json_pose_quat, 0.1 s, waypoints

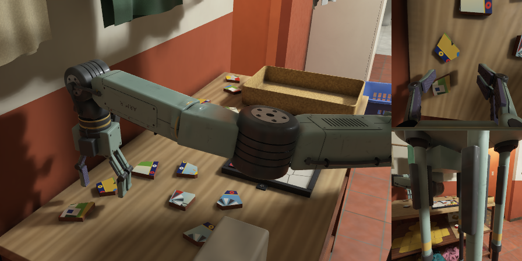R 870 -98 53, -1 0 -100, -94 34 1, 86. Base. Camera 703 617 560, -4 -88 -47, -100 5 0
{"arm": {"position": [0.870, -0.098, 0.053], "rotation": [0.007, 0.576, -0.817, -0.002], "gripper": 0.086}, "base": [0.000, 0.000, 0.000]}

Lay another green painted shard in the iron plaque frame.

{"arm": {"position": [0.900, -0.083, 0.047], "rotation": [0.000, 0.562, -0.827, 0.003]}, "base": [0.001, 0.000, 0.001]}
